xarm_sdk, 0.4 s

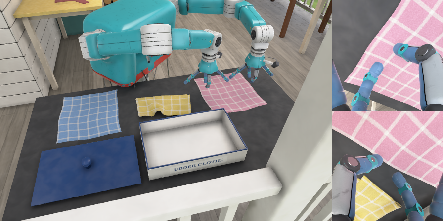R 419 8 59, 1 -1 -100, 62 -78 1, 22, tips 0 -18 124, 95 0 110, 0 18 123, -95 0 110. L 571 155 59, 0 0 -100, 62 -78 0, 23, tips 0 19 124, 95 0 110, 0 -18 123, -95 0 110. Base. Camera 786 -804 719, -43 59 -69, 82 57 -3
right.set_servo_cartesian([419.5, 8.4, 58.6, 179.4, -0.2, 38.5])
right.set_gripper_position(151)
right.move_thumb(0.0, -18.0, 123.8)
right.move_index(94.5, 0.0, 110.1)
right.move_middle(0.0, 17.8, 123.2)
right.move_ring(-94.6, 0.0, 110.0)
left.set_servo_cartesian([571.2, 154.9, 59.0, 180.0, -0.1, 38.4])
left.set_gripper_position(156)
left.move_thumb(0.0, 18.9, 124.2)
left.move_index(95.2, 0.0, 109.6)
left.move_middle(0.0, -17.6, 123.0)
left.move_ring(-94.6, 0.0, 109.8)
base.move(0.0, 0.0, 0.0)

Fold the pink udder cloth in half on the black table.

right.set_servo_cartesian([424.8, 4.0, 63.5, 179.5, -0.1, 37.6])
right.set_gripper_position(324)
right.move_thumb(0.0, -30.8, 123.4)
right.move_index(96.3, 0.0, 108.5)
right.move_middle(0.0, 30.3, 122.8)
right.move_ring(-96.3, 0.0, 108.5)
left.set_servo_cartesian([569.1, 156.5, 63.5, 180.0, 0.0, 37.4])
left.set_gripper_position(323)
left.move_thumb(0.0, 30.3, 123.2)
left.move_index(96.4, 0.0, 108.3)
left.move_middle(0.0, -31.2, 123.5)
left.move_ring(-95.1, 0.0, 109.3)
